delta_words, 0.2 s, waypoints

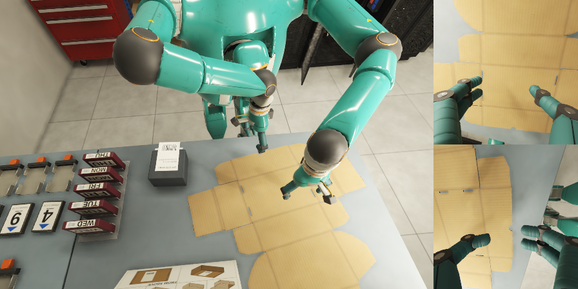R 112 612 391, 3 99 -11, -27 12 95, 45, tips 0 -32 129, 12 30 131, -12 30 131. L 231 601 210, 9 99 -4, -96 8 -27, 80, tips 0 49 145, 12 -48 147, -12 -48 147. Base. Camera 717, -3 85 53, 100 3 0

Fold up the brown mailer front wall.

R left 2 down 47 near 6 tipaway 0 open 1t500499500i500500500m500500500 L left 11 down 36 near 7 tipaway 3 tipright 4 open 1t500500501i500500500m500500500 B500500500
